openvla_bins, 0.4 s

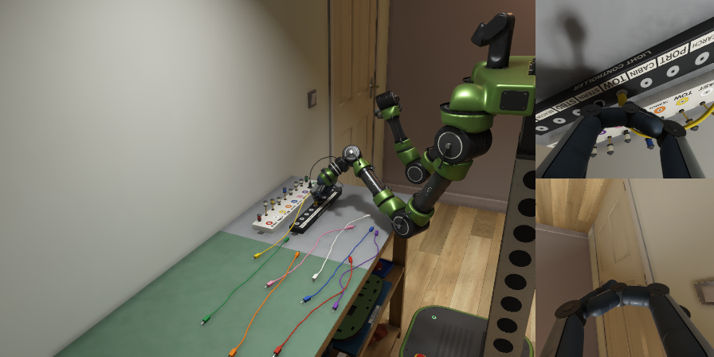R 567 -307 2066, -12 18 98, -99 3 -13, 0, tips 0 -17 145, 12 -21 97, -12 20 147. L 208 84 1745, -32 76 57, -85 4 -53, 0, tips 0 7 143, 12 21 98, -12 -8 146. Base. Camera 1624, -7 -92 -39

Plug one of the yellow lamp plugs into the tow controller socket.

128 128 128 128 128 128 0 128 128 128 128 128 128 128 128 128 128 139 133 128 128 128 0 128 135 134 128 128 128 128 126 128 128 128 128
